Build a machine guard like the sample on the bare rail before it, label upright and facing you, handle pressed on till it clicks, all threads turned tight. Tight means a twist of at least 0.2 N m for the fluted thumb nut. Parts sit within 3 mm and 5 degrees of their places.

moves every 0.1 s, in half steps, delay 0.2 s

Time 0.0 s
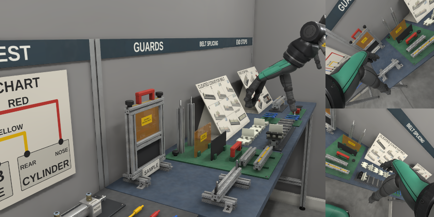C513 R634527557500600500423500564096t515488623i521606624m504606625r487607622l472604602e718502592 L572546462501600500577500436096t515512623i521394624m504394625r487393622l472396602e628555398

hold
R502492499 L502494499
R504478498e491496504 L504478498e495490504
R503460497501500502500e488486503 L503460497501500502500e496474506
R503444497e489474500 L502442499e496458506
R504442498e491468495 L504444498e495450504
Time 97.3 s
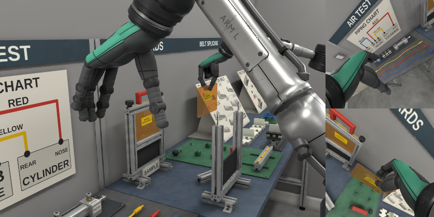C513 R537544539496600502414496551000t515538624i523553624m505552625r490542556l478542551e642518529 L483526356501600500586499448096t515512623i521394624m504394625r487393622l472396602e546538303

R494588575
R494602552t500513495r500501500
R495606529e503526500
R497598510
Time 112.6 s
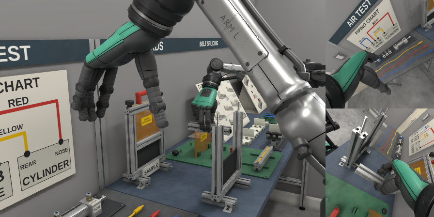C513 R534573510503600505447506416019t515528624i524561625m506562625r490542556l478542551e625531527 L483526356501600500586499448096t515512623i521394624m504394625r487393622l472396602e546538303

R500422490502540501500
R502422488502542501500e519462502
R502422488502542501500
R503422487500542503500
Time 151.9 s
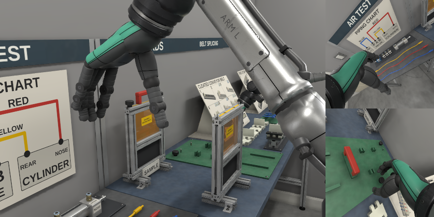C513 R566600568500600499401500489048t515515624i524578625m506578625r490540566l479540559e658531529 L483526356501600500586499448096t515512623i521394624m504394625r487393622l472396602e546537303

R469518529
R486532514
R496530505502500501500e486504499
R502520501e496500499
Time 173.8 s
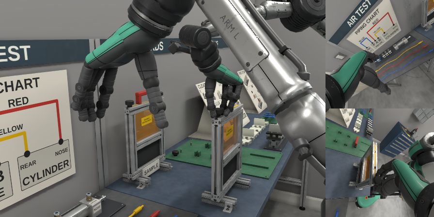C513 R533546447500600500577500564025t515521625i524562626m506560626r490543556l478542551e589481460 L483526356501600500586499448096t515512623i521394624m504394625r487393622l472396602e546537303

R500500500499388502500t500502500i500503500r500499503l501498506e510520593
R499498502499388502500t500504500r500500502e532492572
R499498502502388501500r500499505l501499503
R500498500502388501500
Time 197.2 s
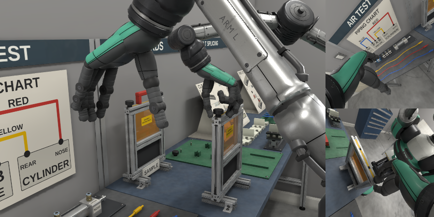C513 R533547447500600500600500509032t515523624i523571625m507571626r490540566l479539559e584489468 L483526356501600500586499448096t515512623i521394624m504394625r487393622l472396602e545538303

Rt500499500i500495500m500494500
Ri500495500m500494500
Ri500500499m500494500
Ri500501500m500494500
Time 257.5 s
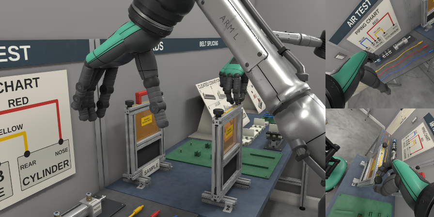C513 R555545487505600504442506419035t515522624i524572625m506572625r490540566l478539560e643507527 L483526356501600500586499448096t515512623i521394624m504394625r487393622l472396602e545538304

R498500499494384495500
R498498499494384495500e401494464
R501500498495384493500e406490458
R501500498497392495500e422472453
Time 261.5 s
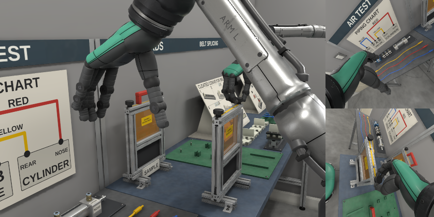C513 R555545487505600503405506470020t515528624i524563625m506563625r490543556l478542551e653497523 L483526356501600500586499448096t515512623i521394624m504394625r487393622l472396602e545538304

R499500502507612503500
R497498500507618503500
R497498500509620505500
R500498500510620503500
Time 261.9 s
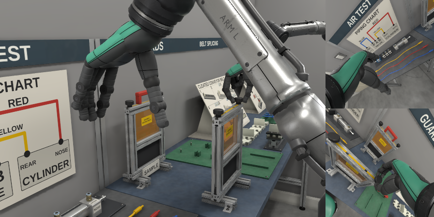C513 R555545487505600502410503542020t515528624i524564625m506563625r490543556l478542551e649494521 L483526357501600500586499448096t515512623i521394624m504394625r487393622l472396602e545538304

R500498500509620502500e397438430
R500498500509620502500
R500498500509620502500e407460421
R500498500509620502500
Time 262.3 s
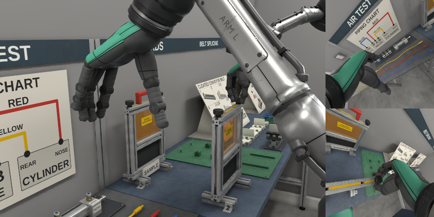C513 R554545487504600502469499595020t515529624i524564625m506564625r490543556l478542551e631480511 L483526356501600500586499448096t515512623i521394624m504394625r487393622l472396602e545538304

R500498500507620503500e425490440
R502498501506620502500e435494443
R502498501506620502500e446496446
R501496498506610502500e456502459
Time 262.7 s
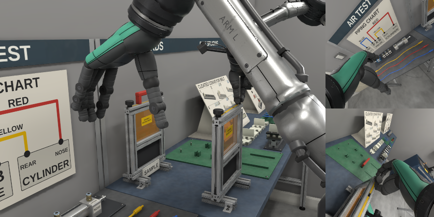C513 R554546487504600503548495587020t515529623i524564625m506564625r490543556l478542551e615475498 L483526356501600500586499448096t515512623i521394624m504394625r487393622l472396602e545538304

R501498498506588499500t501509498i499496499e468488447
R501498498503560500500e480478435
R501496498502530501500
Rt501507498i500497499
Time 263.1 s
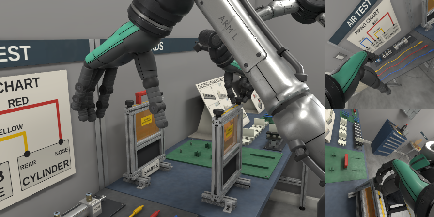C513 R554546487505600504593494537020t514529623i523564625m506564625r490543556l478542551e607474488 L483526357501600500586499448096t515512623i521394624m504394625r487393622l472396602e545538304

Rt501506499i500498500m500496499
hold
R500498500t501505500
Rt500502499i500499499m500499499
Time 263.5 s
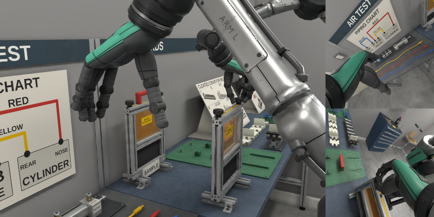C513 R554545487505600504596494529020t514529624i524564625m506564625r490543556l478542551e606472483 L483526356501600500586499448096t515512623i521394624m504394625r487393622l472396602e545538304

R500498500500498500500t500500499i500500499m500500499
R500498500498492499500t500499500i500501500m500501500
R500498500498482499500t500498500i500502500m500502500
R500500500498462499500t500498500i500503500m500502500e509506527
R500500500497442498500t500496500i500504500m500504500e517510542
R502500501495418496500t500498500
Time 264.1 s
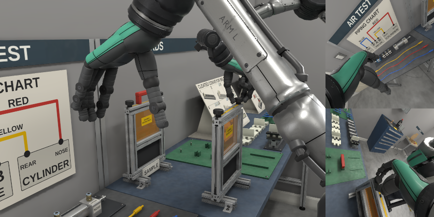C513 R554545487505600503594494535024t514527624i524566625m506566625r490543556l478542551e606472483 L483526356501600500586499448096t515512623i521394624m504394625r487393622l472396602e545538304

R502500501495398496500t500498500i500503500m500504500r500499502l500499501
R500498500495388496500t501498500r500497503l501497503
R501498498495384496500r500498506l500499504
R503500500494384495500t501499501r500499504l500499503e573512566
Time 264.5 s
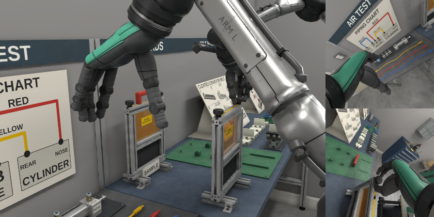C513 R554545487505600503563494577031t514524624i524570625m506570625r490543556l478542551e612472490 L483526357501600500586499448096t515512623i521394624m504394625r487393622l472396602e545538304

R502500501494384495500t500499501l501499505e575536586
R500500503494386495500i500501501r500500502e579556594
R500500503494386495500i500501500l501500504
R500500500494386495500r500500502l500500502
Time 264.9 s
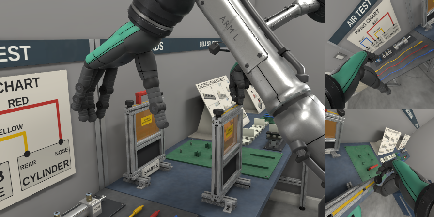C513 R554545487506600503488497599034t515522624i524571625m506572625r490540562l478539556e625474502 L483526356501600500586499448096t515512623i521394624m504394625r487393622l472396602e545538304

R500500500493384497500r500500502e594572562
R500500500493384497500r500500502
R502500501493384497500r500500502
R502502501494386495500
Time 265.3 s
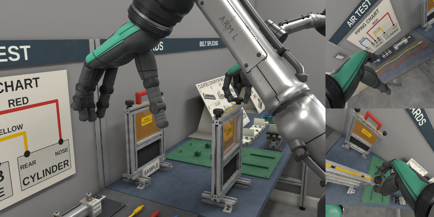C513 R554545487506600504421502561035t515522625i524572625m506572625r490540564l479539559e642488518 L483526356501600500586499448096t515512623i521394624m504394625r487393622l472396602e545538304

R500502503492388494500e524554522
R499500502492390494500
R497498500491390495500
R498500499491388495500e454520509
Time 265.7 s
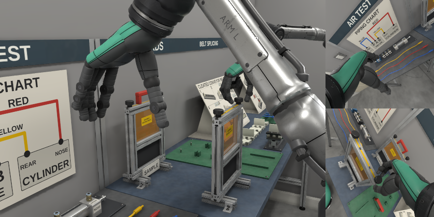C513 R555545487506600505401506487035t515522625i524572625m506572625r490540566l479539560e652502525 L483526356501600500586499448096t515512623i521394624m504394625r487393622l472396602e545538304

R498500499491384495500
R498500499494382495500e417502498
R498500499494382495500
R498500499494384495500e398498483
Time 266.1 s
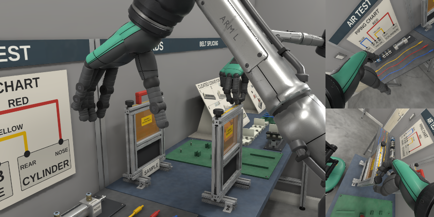C513 R555545487505600504438506422035t515522625i524572625m506572625r490540566l479539560e644506527 L483526356501600500586499448096t515512623i521394624m504394625r487393622l472396602e545538304

R500500500492384494500
R501500498494382495500e400500468
R501500498495382493500e404492459
R498500499497388495500e418482455
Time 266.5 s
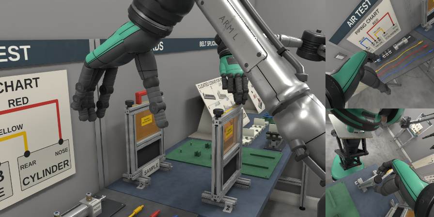C513 R554545487505600504513503401035t515522625i524572625m506572625r490540566l479539560e625506524 L483526356501600500586499448096t515512623i521394624m504394625r487393622l472396602e545538304

R498500499497396495500e437444442
R500500497497398495500e455398418
R503496500497394495500e468378400
R502496501497400495500e478404408
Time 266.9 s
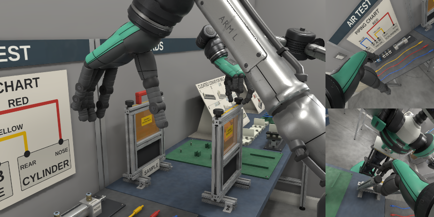C513 R554546487505600503578498438035t515522625i524572625m506572625r490540566l479539560e610502515 L483526356501600500586499448096t515512623i521394624m504394625r487393622l472396602e545538304

R500498500497422497500e488446442
R500502500498452499500
R500500503498478499500
hold
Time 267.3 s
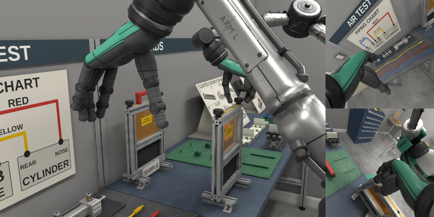C513 R554545486505600504600495499035t515522625i524572625m506572625r490540566l479539560e605484499 L483526356501600500586499448096t515512623i521394624m504394625r487393622l472396602e545538304

R499500502
Re499494494
hold
hold
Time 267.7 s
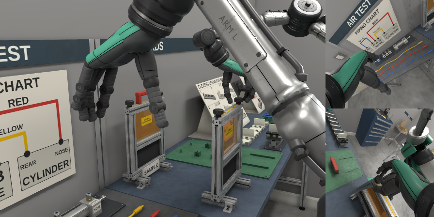C513 R554545487505600503599494508035t515522625i524572625m506572625r490540566l479539560e605483498 L483526357501600500586499448096t515512623i521394624m504394625r487393622l472396602e545538304

hold
hold
hold
R500500500
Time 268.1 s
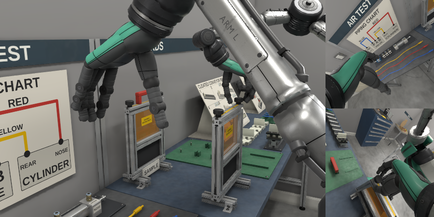C513 R554545487505600503599494508035t515522625i524572625m506572625r490540566l479539560e605483497 L483526356501600500586499448096t515512623i521394624m504394625r487393622l472396602e545538304

hold
hold
R501500498
hold
hold
R503500500
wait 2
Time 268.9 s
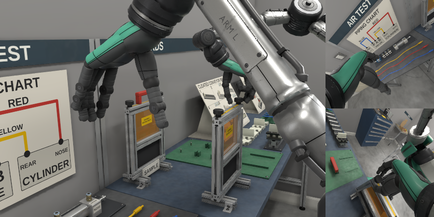C513 R554546487505600503600494508035t515522625i524572625m506572625r490540566l479539560e605483498 L483526356501600500586499448096t515512623i521394624m504394625r487393622l472396602e545538304

R500498500
Rt500506500i500496501m500495500
hold
Rt500506500i500495500m500495500
Rt500505500i500493500m500495500
Rt500505500i500493500m500495500
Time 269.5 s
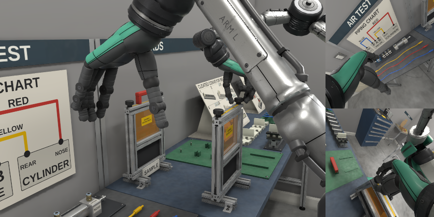C513 R554546487505600503600494508028t515526625i524569626m506568625r490540566l479539560e605483498 L483526356501600500586499448096t515512623i521394624m504394625r487393622l472396602e545538304

Rt500500499i500499500m500495500
Rt500505499i499497499m500498499
Rt501511497i499494498m500497498r500500498l500501498
Rt501515496i499492498m500495497r500500497l501500497
Rt501512497i499493498m500496498l501500497
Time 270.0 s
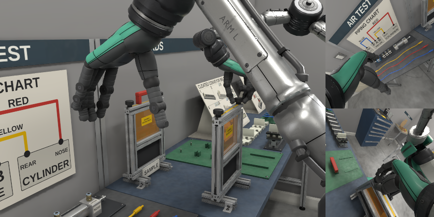C513 R555546487505600503600494508021t515528625i524565626m506563626r490540566l479539560e605483498 L483526356501600500586499448096t515512623i521394624m504394625r487393622l472396602e545538304

R500500500502508501500t501511497r500500497l501500497
R500500500502522501500m500495498r500500497e501512511
R500500500503550503500l500500498e507530533
R500500500505582504500t502511497r499500497l500500498e514542550
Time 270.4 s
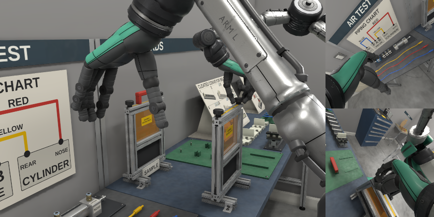C513 R554546487505600504600494507019t515530624i525564626m506564625r491540563l479539556e605483498 L483526356501600500586499448096t515512623i521394624m504394625r487393622l472396602e545538304

R500500500505604504500l500500498e529542559
R502500501503612505500t503512497i498493498r500501497l500501498e544540563
R503500500505614507500t503513497e562540567
R503500500506614505500t503514496i498492498m500494498l500501499e574546567
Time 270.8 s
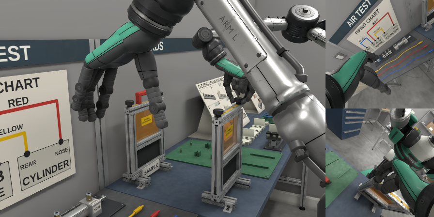C513 R554546487505600504591497459019t514530624i525564626m506563625r490540559l479539553e607489506 L483526356501600500586499448096t515512623i521394624m504394625r487393622l472396602e545538304

R503500500506616505500t503515496r499501499l500501499e584544562
R502500501506616505500
R502500501506614505500r500501499l500501499
R500500500506614505500
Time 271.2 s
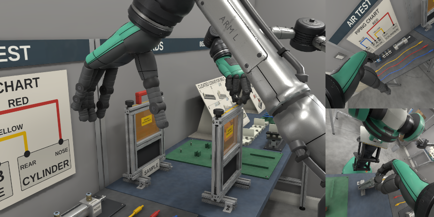C513 R554546487505600504535502406019t514529624i524564626m507563625r490541557l478541552e621498519 L483526356501600500586499448096t515512623i521394624m504394625r487393622l472396602e545538304

R501500498506614505500e604496511
R503502500508614506500r499501499e593500505
R503500500508614506500
R500500500508612506500
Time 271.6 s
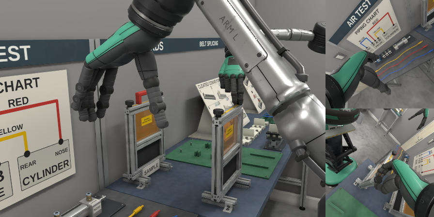C513 R554546487506600503458506409019t514529625i524564626m507562625r490542556l478542551e640499524 L483526356501600500586499448096t515512623i521394624m504394625r487393622l472396602e545538304

R500500500509608505500
R501502498507604503500e518476487
R501502498507602503500e492486494
R500500500509606505500e467486497
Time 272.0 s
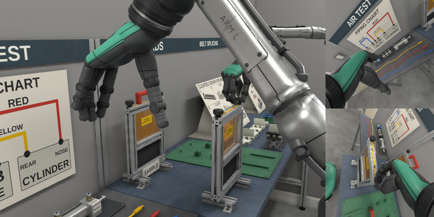C513 R554546487505600503407506464019t514529625i524564626m507562625r489543556l478542551e653498523 L483526356501600500586499448096t515512623i521394624m504394625r487393622l472396602e545538304

R499500502510612503500t505516496r500501500
R498500499510614503500
R498500499510610503500
R498500499507594503500
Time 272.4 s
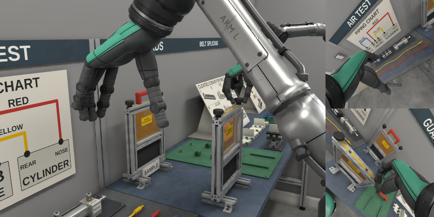C513 R555546487505600502406504535019t514529625i524563626m507563625r489543556l478542551e649494521 L483526357501600500586499448096t515512623i521394624m504394625r487393622l472396602e545538304

R500498500506570502500
R500498500506538499500
R500498500504514498500t507516496m499494498
hold
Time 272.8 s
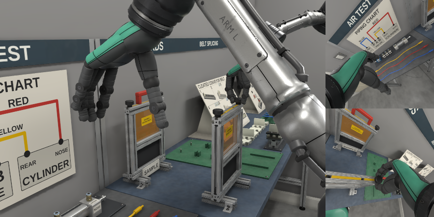C513 R554546487504600502446500584019t512530625i524563626m507563625r490543556l478542551e635483514 L483526356501600500586499448096t515512623i521394624m504394625r487393622l472396602e545538304

hold
Rt508515495
R500500500
R498498499
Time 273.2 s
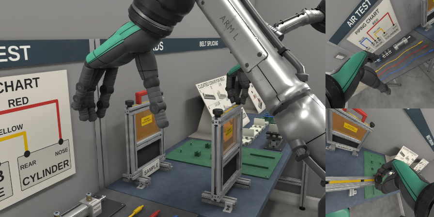C513 R554546487505600504451499587018t513530625i524564626m506563625r490543556l478542551e633482512 L483526356501600500586499448096t515512623i521394624m504394625r487393622l472396602e545538304

R500498497
hold
hold
R498498499500502500500
R498498499500506500500t508522492i498487496m500491496
